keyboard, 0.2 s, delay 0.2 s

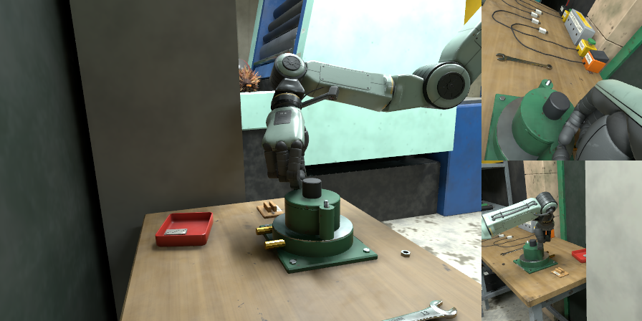R 105 197 628, 10 99 -3, -34 0 -94, 0, tips 22 41 128, 24 67 131, 8 52 84, -13 49 75. Camera 1110, -1 21 98, 100 5 0

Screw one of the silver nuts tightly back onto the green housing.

> e16 x1 middle 0 0 -1 ring 0 1 -1
